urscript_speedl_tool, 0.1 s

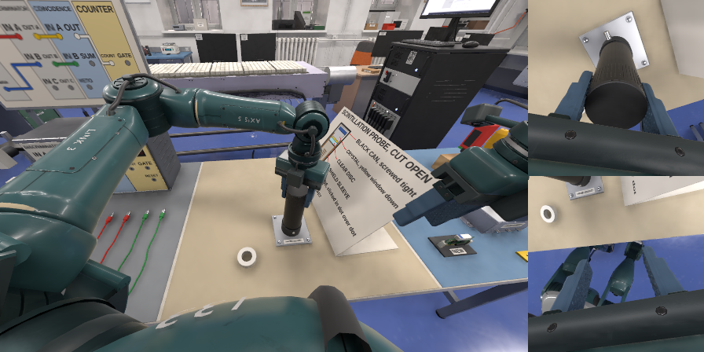R 244 228 165, -25 96 14, 96 23 15, 60. L 85 346 312, 0 100 0, 85 0 -52, 54. Base. Head 18 41. Camera 498, 0 66 75, 100 0 0

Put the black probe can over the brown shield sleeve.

speedl(in_tool([0.000, 0.000, 0.000, 0.00, 0.00, 0.00]), a=5) # right
rq_move(117) # right
speedl(in_tool([0.000, 0.000, 0.000, 0.00, 0.00, 1.75]), a=5) # left
rq_move(156) # left
set_base([0.000, 0.000, 0.00])
set_head([0.00, 0.00])
